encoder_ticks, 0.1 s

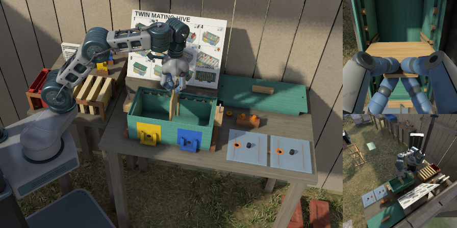R joints -31 70 33 57 -39 90 6, 576 -154 242, 0 0 -100, 100 -9 0, 12, tips 0 -15 157, 15 0 156, 0 16 156, -16 0 156. Torso joints 575. Base. Camera -160 -1023 1223, 45 54 -70, 78 -62 2
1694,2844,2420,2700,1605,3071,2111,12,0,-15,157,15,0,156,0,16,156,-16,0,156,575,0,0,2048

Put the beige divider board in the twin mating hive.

1576,2976,2524,2595,1571,3072,2129,0,0,-7,153,5,-3,150,0,4,150,-4,-3,149,575,0,0,2048
